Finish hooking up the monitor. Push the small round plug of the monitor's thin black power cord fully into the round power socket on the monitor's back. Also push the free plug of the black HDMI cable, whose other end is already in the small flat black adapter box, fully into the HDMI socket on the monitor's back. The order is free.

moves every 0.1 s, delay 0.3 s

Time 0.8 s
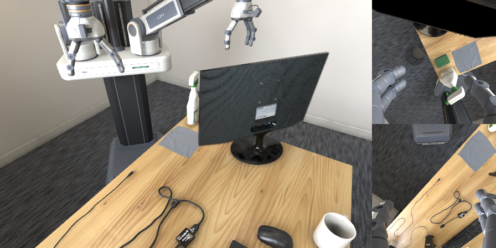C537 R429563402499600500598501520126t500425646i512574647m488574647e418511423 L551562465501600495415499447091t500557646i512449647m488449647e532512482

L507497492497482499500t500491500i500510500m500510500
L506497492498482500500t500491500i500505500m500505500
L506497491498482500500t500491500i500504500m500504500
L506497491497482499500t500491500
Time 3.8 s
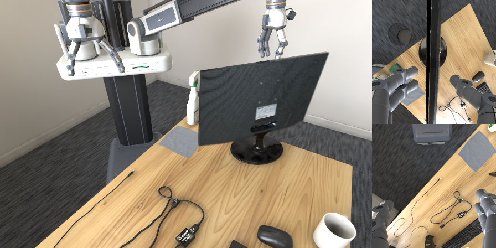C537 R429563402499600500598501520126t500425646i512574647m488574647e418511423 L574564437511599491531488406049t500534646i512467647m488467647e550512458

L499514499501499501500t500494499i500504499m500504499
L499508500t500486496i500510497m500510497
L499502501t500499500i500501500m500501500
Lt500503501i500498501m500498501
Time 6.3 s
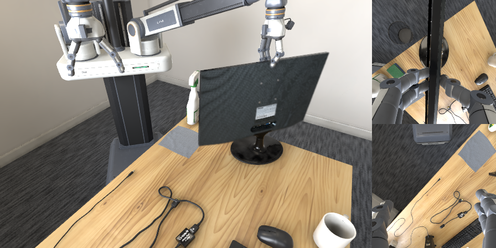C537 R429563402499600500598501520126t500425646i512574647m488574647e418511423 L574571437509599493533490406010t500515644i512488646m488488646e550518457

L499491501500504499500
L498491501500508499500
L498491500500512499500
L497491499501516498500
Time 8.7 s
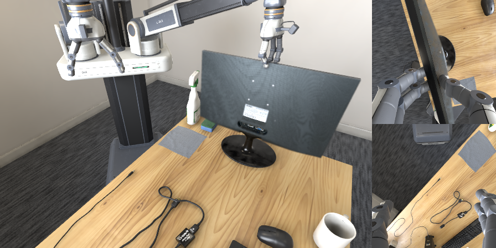C537 R429563402499600500598501520126t500425646i512574647m488574647e418511423 L572570432509599491420502439010t500514644i512484648m488491646e548518455

L497493500501517498500
L497493501501513497500t500466478i500536480
L497493501500508498500
L498493501
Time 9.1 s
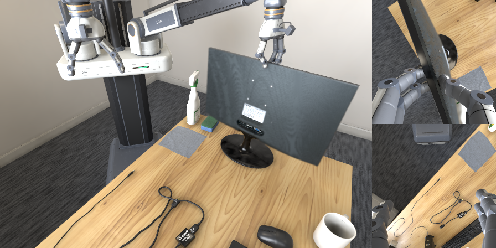C537 R429563402499600500598501520126t500425646i512574647m488574647e418511423 L571570432509599491408505461011t500515644i512482648m488491646e548517454

hold
hold
L498493502500502499500t500475486i500531484m500516491
Lt500489498i500511497m500503500
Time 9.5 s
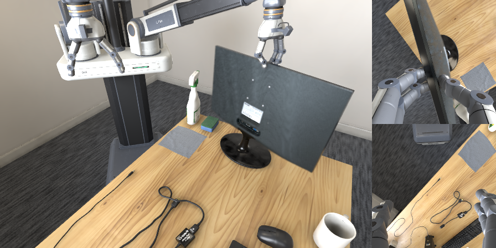C537 R429563402499600500598501520126t500425646i512574647m488574647e418511423 L571570431510599491405506468010t500514644i512484648m488491646e547517454

Lt500520507i500477504m500475506
Lt500550505i500460503m500448504
Lt500553501i500452500m500441499
Lt500540495i500461495
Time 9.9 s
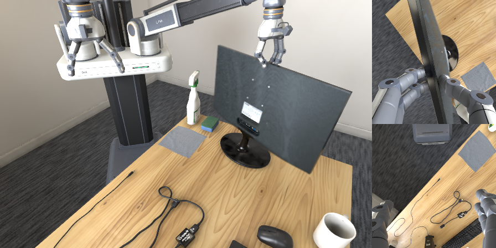C537 R429563402499600500598501520126t500425646i512574647m488574647e418511423 L571570431510599491405507469011t500515645i512484648m488489646e547517454

Lt500520494i500476494m500479494
hold
L499499501
Lt500503499
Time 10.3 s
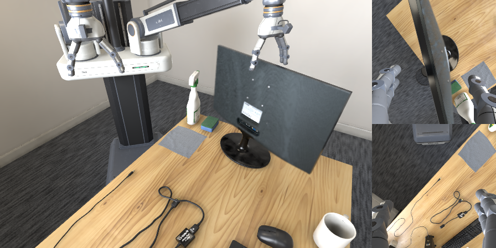C537 R429563402499600500598501520126t500425646i512574647m488574647e418511423 L571569432510599491405507470118t500568648i512435650m488431649e547516454

R499500500501503499500t500508500i500492500m500492500 L499490501499500499500t500490500i500508500m500508500
R498504499502509497500t500512500i500488500m500488500 L499475501497500497500t500488500i500512500m500512500
R497507498503514495500t500511500i500489500m500489500 L491469497497501497500i500511500m500512500
R497509498504516494500t500509499i500490499m500490499 L479473491499503499500t500492499i500510499m500511499
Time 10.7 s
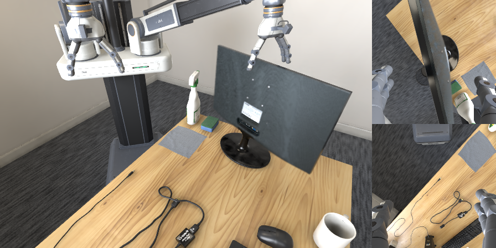C537 R429563402499600500598501520126t500425646i512574647m488574647e418511423 L571569432510599491405507470126t500574646i512427647m488427646e547517454

R498509498504517493500t500507500i500489500m500489500 L467483483501504500500t500494500i500510500m500511500
R497510498504517493500t500506500i500489500m500489500 L459491479502505502500t500494500i500511500m500512500
R497510498505517494500t500506500i500488500m500488500 L458500474501506502500t500494500i500512500m500512499
R497510497505517494500t500507500i500489500m500489500 L465509469499508501500t500493499i500511497m500512495
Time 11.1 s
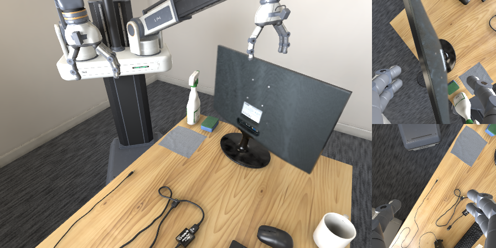C537 R428567401507600505600493499102t500439646i512558647m488558647e414514420 L565558429513598488404509473101t500560646i512442647m488443647e543508453

R498509497504517494500t500507500i500489500m500489500 L472518465497510501500t500493500i500511493m500512490
R498510498504518493500t500508500i500488500m500488500 L477523463495511500500t500492499i500512486m500513485
R498510499504518493500t500508500i500488500m500488500 L480524462494511500500t500491497i500512487m500511489
R497509499504517494500t500509500i500488500m500488500 L480525463493511500500t500491493i500511490m500511493
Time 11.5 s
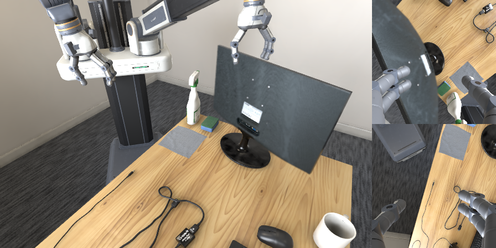C537 R428572399518598508595485473080t500447646i512545647m488545647e408519417 L549560416510599487402508483078t500552646i512456645m488458644e530509444

R497509498504517494500t500509500i500488500m500488500 L479527464493510499500t500491490i500510496m500508498
R498510498505517493500t500510500i500488500m500488500 L478529466494510499500t500488487i500502499
R498510498504517493500t500512500i500487500m500487500 L477530468494510500500t500489490i500504500m500503500
R498510498504517494500t500512500i500487500m500487500 L476530469494510500500t500491494i500503500
